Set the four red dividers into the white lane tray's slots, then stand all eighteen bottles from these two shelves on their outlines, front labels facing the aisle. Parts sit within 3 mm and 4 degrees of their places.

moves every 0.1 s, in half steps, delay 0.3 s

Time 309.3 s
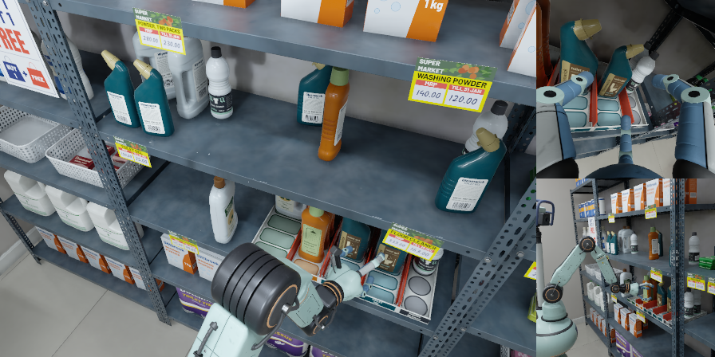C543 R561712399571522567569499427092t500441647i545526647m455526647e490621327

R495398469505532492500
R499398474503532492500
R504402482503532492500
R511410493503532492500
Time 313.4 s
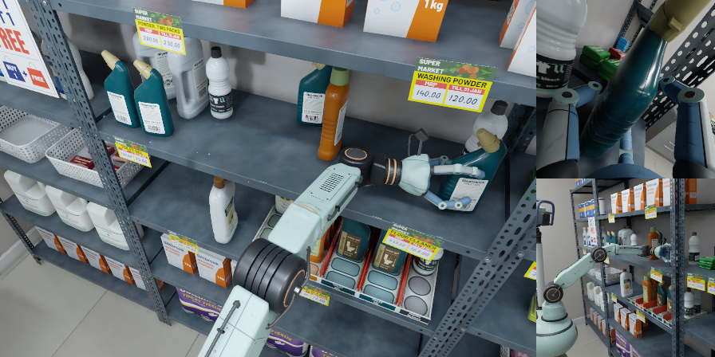C543 R607643408599499484484500401067t500464649i538523647m462523647e497642346

Ri492482497m511483497
Ri490477496m512478496
Ri489476496m511476495
R500498500
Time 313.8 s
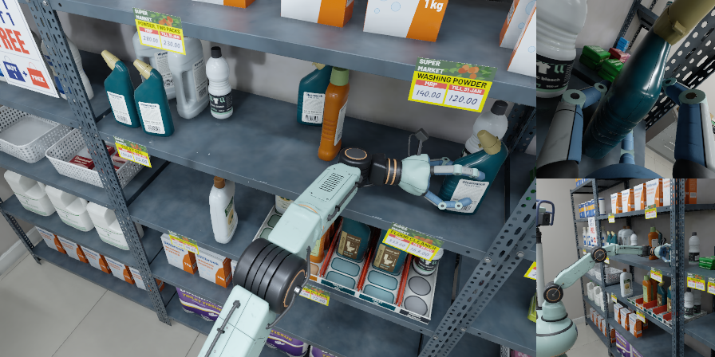C543 R607643408599499484484501401065t500469650i537526647m463526647e497642346

hold
R500496502
R500492502
R500486500500500500500
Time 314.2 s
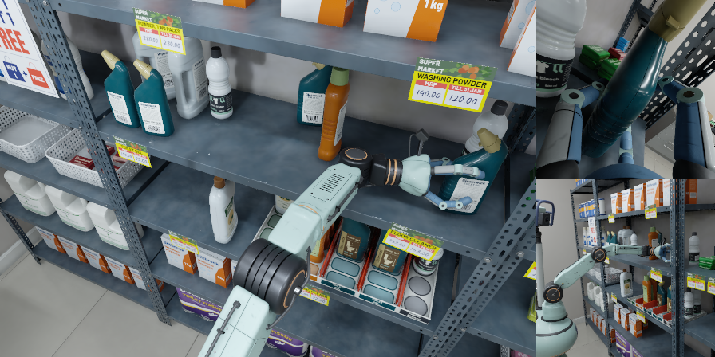C543 R607643407599499484484500401064t500465651i537521647m463522647e497642346

R498480500
R498474500498500500500
R500472500i500501500m504502500
R500480500i500501499m506503499
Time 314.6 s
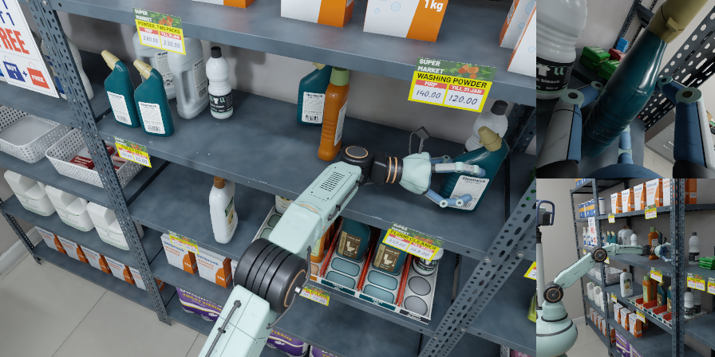C543 R607642408599500484484500401064t500464652i536520647m462520647e497642346

Ri500500499m508503499
Ri499491498m509493498
Ri497482498m510483498
R496498500500498500500i493478497m510479497
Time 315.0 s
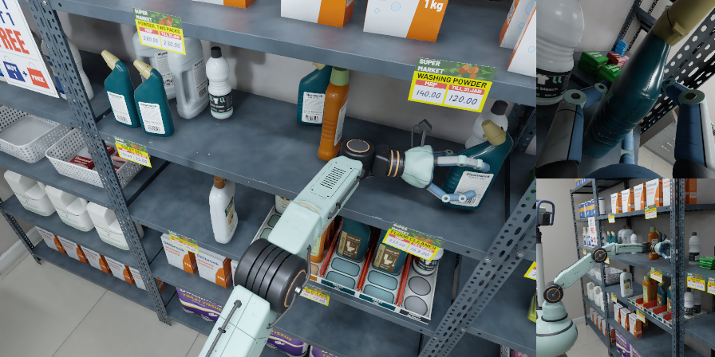C543 R607638408599499484484499401066t500471650i537529647m462529647e497643346

R484498502500492500500
R469496505500484500500
R453496507500474500500t500521493m510484497
R441496510500466500500t500522493i494485498m510486497
